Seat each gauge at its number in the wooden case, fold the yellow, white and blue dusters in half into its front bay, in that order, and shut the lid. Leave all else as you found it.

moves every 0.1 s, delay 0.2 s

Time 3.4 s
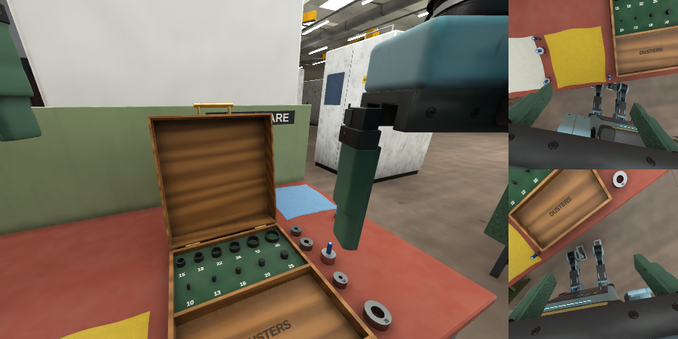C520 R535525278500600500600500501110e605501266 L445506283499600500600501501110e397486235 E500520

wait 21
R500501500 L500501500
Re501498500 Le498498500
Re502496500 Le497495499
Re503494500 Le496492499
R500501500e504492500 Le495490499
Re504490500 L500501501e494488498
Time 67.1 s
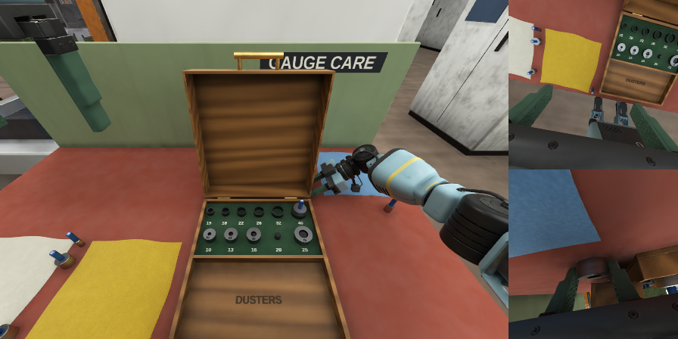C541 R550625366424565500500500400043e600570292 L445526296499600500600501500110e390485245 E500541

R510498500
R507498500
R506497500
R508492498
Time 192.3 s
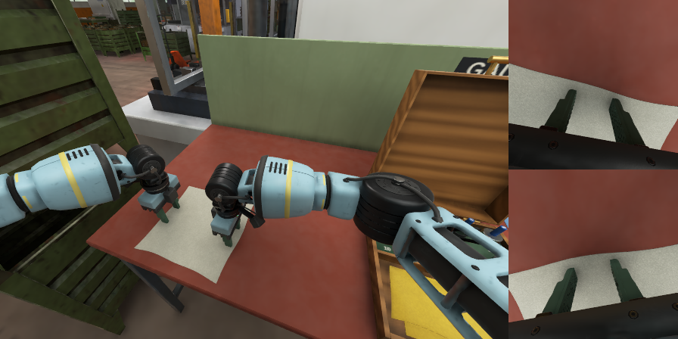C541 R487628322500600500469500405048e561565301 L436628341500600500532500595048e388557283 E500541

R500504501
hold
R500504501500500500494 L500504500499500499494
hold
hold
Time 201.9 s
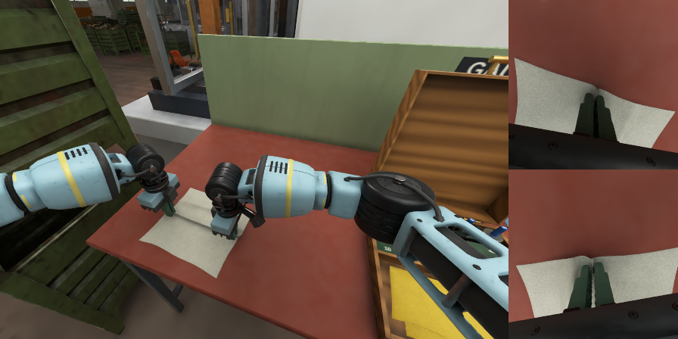C541 R487627322500600500469500405006e561565301 L436626341500600500531500595002e388556282 E500541

R500476500498500501500 L500476500
R500476500498500500500 L500476500498500500500
R500476500497500500500 L500476499497500500500
R499475499 L499477499
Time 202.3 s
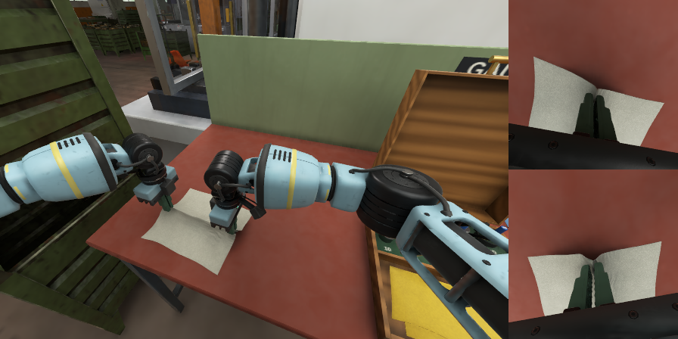C541 R487618322499600497468497405006e562560302 L436617341499600498532502595002e388552283 E500541

R499476498497500501500 L499476498498500501500
R499476497496500501500 L499476496496500501500
R499477496496500501500 L499476496496500501500
R498476495497500501500 L499477496496500502500
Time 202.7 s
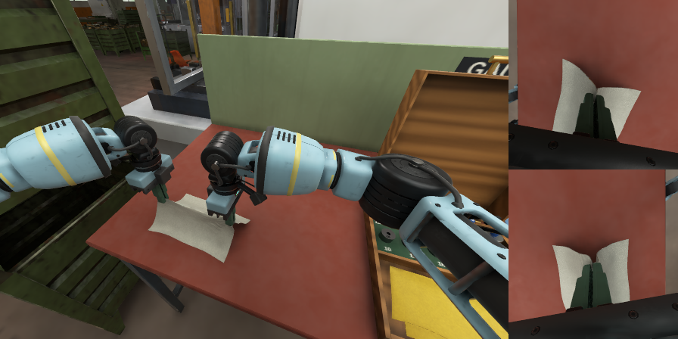C541 R487607321498600493468492405002e562555302 L436606340498600494532506595002e388548283 E500541

R498476495496500501500 L499476495496500502500
R498476495496500501500 L498476495496500501500
R498477496496500502500 L498478495497500501500
R498480496497500501500 L499480496497500501500e502489501
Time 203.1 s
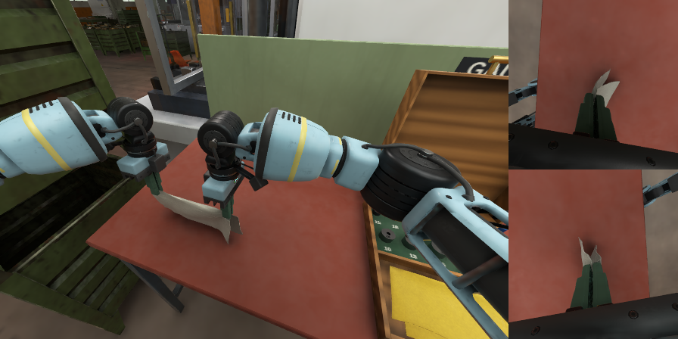C541 R486596319496599487468487406002e561550303 L435596338496599488532512594002e389543284 E500541

R499485497498500501500 L500485497497500501500e502489500
R499490498498500501500 L499490498
R500496499 L499495499
hold
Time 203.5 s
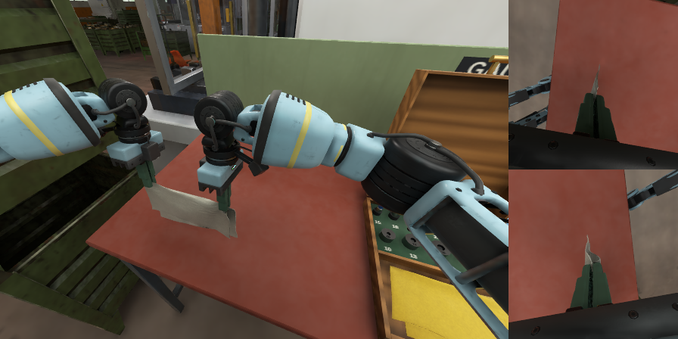C541 R486588318494598484469483407002e561547303 L435588336495599484531517593002e390539284 E500541

R500500500
hold
hold
hold
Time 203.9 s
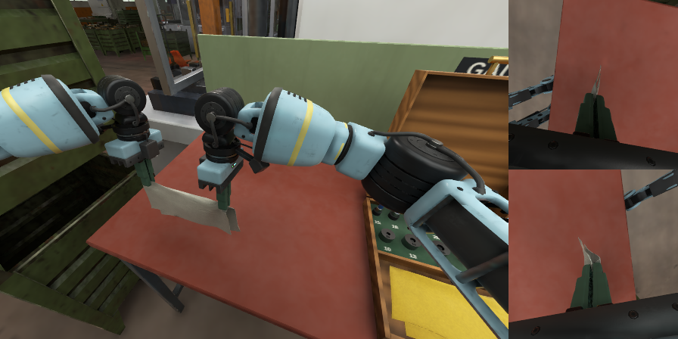C541 R486588317494598483469482407002e561547303 L435587336495599484531517593002e390539284 E500541

hold
hold
hold
hold
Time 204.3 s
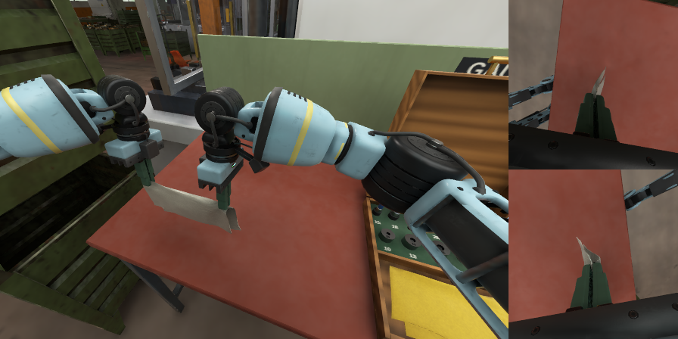C541 R486588317494598483469482407002e561547303 L435587336495599484531517593002e390539284 E500541

hold
B500498498
B499494493
B497488486
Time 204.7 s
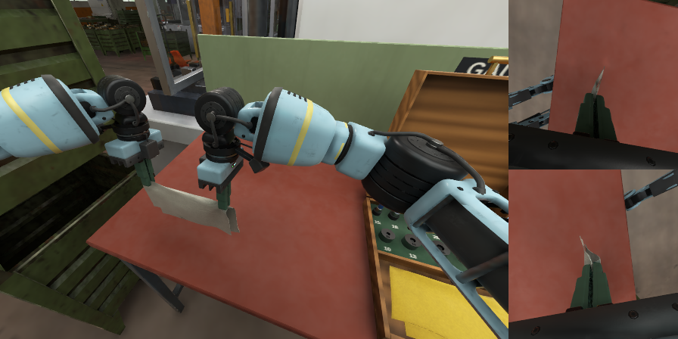C541 R486588317494598483469482407002e561547303 L435587336495599484531517593002e390539284 E500541

B495482479
B494476473
B493472468
B492469463
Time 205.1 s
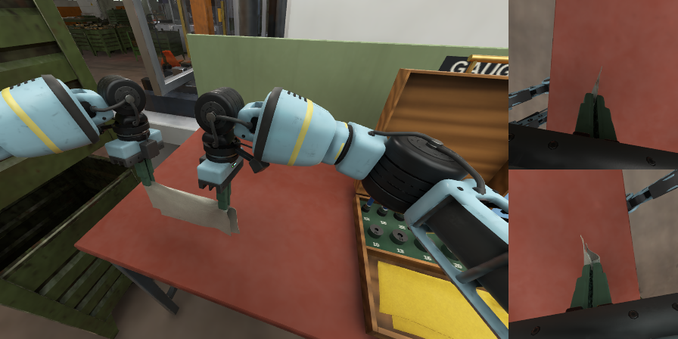C541 R486588317494598483469482407002e564547302 L435588336495599484531517593002e392539285 E500541

B492467461
B492466460
B491466460
B491468461
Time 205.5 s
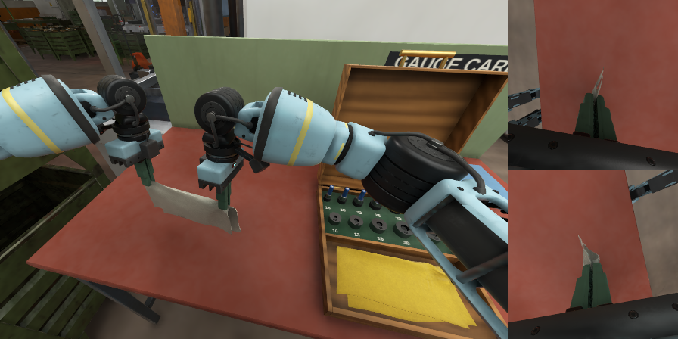C541 R486588317494598483469482407002e564547301 L435587336495599484531517593002e393539286 E500541

B492470465
B494474470
B495479475
B496484481
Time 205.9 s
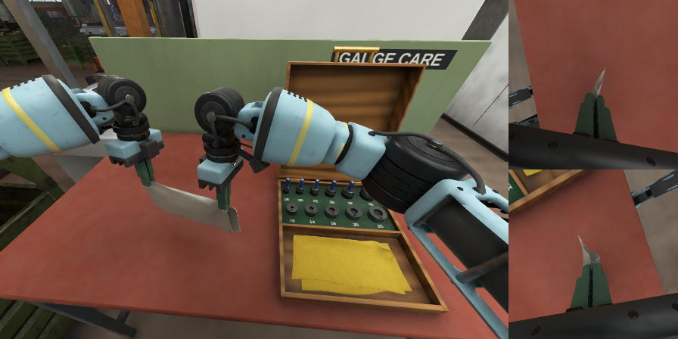C541 R485588317494598483469482407002e563548302 L434587336494599484531517593002e391539285 E500541

B498490488
hold
hold
hold
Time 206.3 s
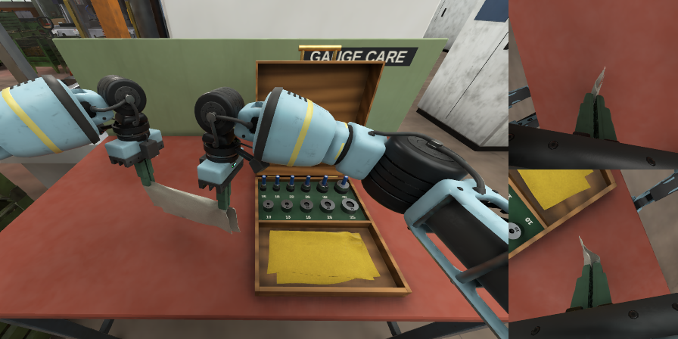C541 R485588317494598483469482407002e560548303 L434587336494599484531517593002e389539284 E500541

hold
hold
hold
hold
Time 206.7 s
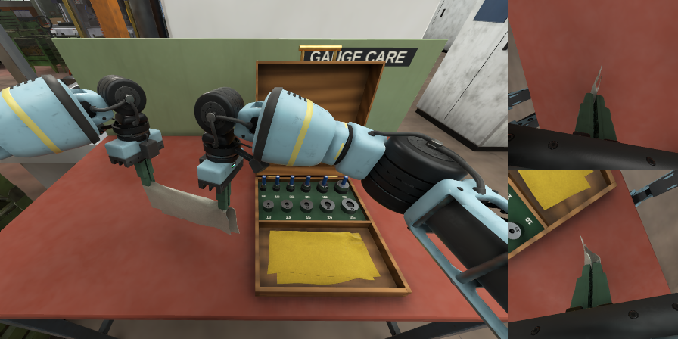C541 R486588317494598483469482407002e561547303 L435587336495599484531517593002e390539284 E500541

hold
hold
hold
hold
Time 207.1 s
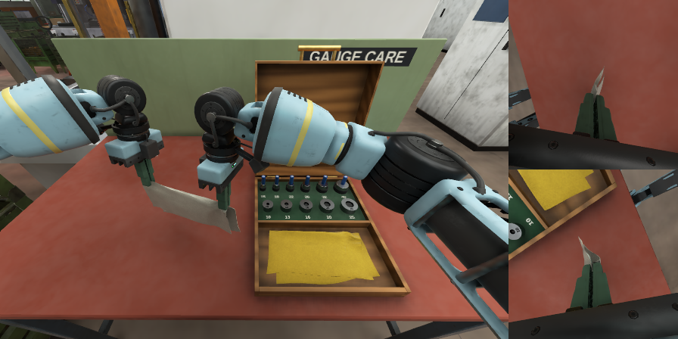C541 R486588317494598483469482407002e561547303 L435587336495599484531517593002e390539284 E500541

hold
hold
hold
hold
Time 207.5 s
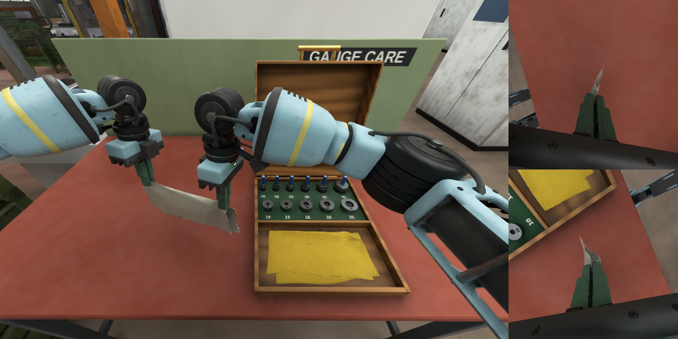C541 R486588317494598483469482407002e561548303 L435587336495599484531517593002e390539284 E500541

hold
hold
hold
hold
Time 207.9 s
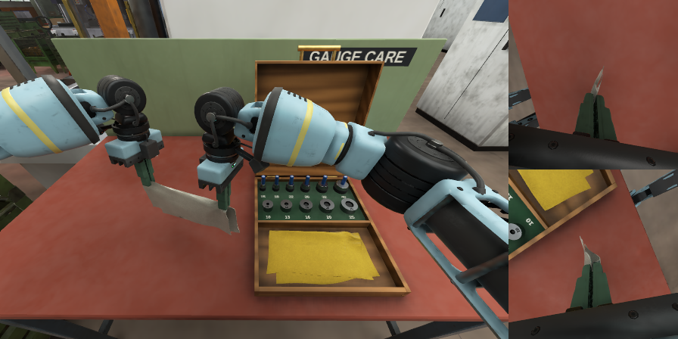C541 R486588317494598483469482407002e561548303 L435587336495599484531517593002e390539284 E500541

hold
hold
hold
R507499496500499500500 L506499494500499500500
R514499491500498500500 L514499488499497500500
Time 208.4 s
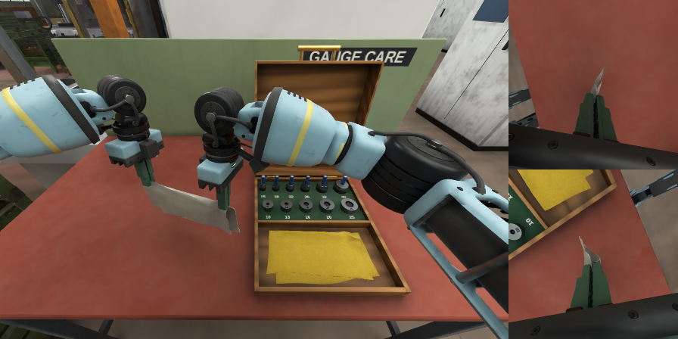C541 R486588317494598483469482407002e561548303 L435587336495599484531517593002e390539284 E500541

R522498486499496500500 L522498481499496500500
R528498483498495500500 L528498476499495500500
R531498482498494500500e533500498 L529498474498494500500
R532498481499494500500e534491497 L530498473498494500500
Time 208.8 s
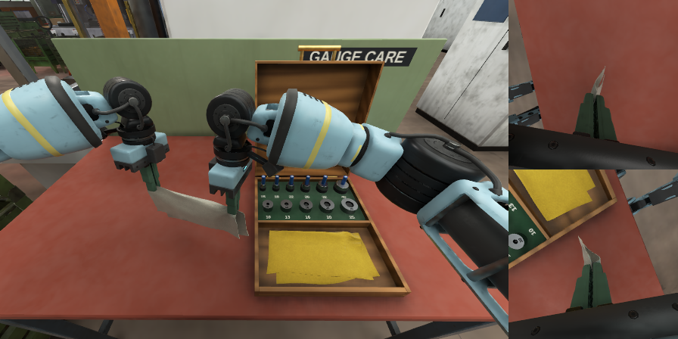C541 R494587312495598482474481405002e571549303 L443587328495598483526518595002e390539284 E500541

R531497481499494500500e533491495 L530497474498495500500
R531497481498494500500e530497494 L530497474498495500500
R531498481498495500500 L530498474498494500500
R531498481498495500500 L529499474498494500500
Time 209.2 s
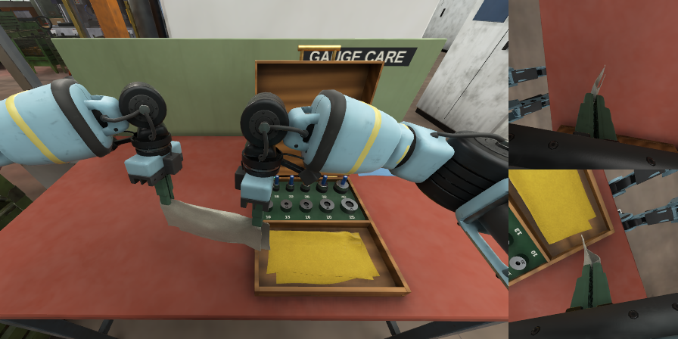C541 R508586304496598480483480404002e585546301 L456586317497598480518520596002e393539287 E500541

R530497482499494500500 L529497474499494500500
R530498481498494500500 L530497474499494500500
R531498481498494500500 L530497473498494500500e515494508
R532498482499494500500 L530498474498495500500e518493509
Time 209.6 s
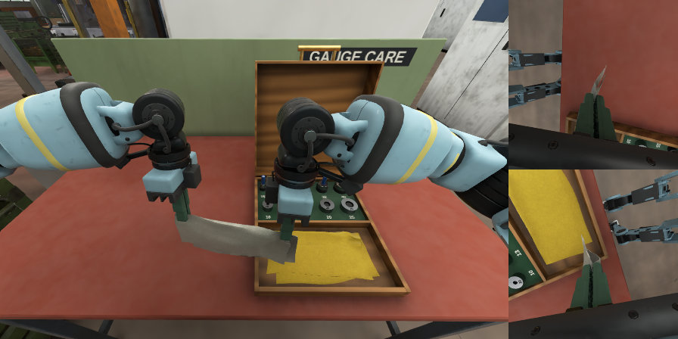C541 R522585296498597478491478403002e598547297 L469585305498598478509522597002e398538290 E500541

R532498483499495500500 L531499476498495500500
R532499484498495499500 L532500477498495500500
R534500486497497499500 L533499479497497500500
R535501488497499500500 L534501481497499500500
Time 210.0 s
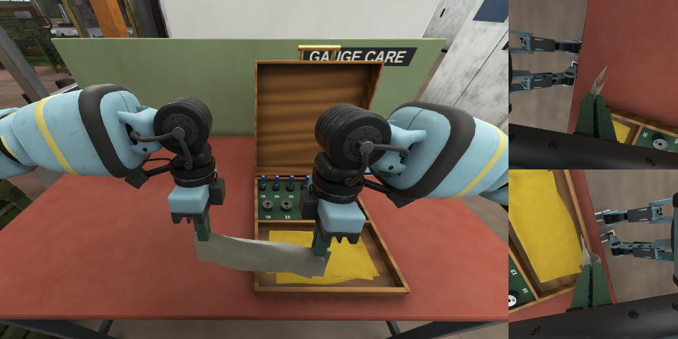C541 R536584288500597476499476403002e611548290 L483584294500597476501524597002e407536294 E500541

R536502489497500500500 L536502483497500499500
R537502490497500500500 L536502484497500499500
R537502491496500500500e530499470 L536502485496500500500
R536503491496500500500 L536502485497500500500
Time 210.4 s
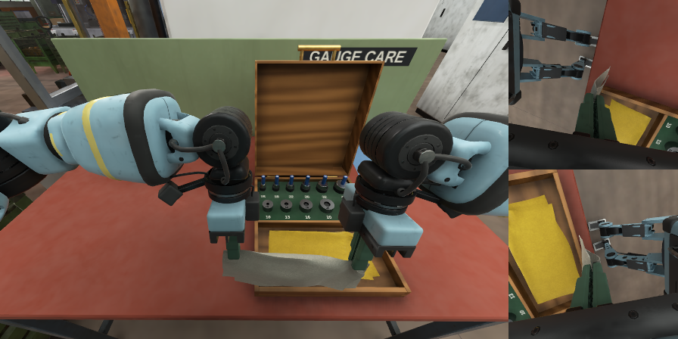C541 R552585283500596472500472404002e625550279 L498585287500596472500528596002e421536299 E500541

R536504491497499499500 L536504485497500500500e535500505
R535506491497499499500 L535506485497500500500
R529512492497500500500 L529512488498500500500
R523518494 L522517491
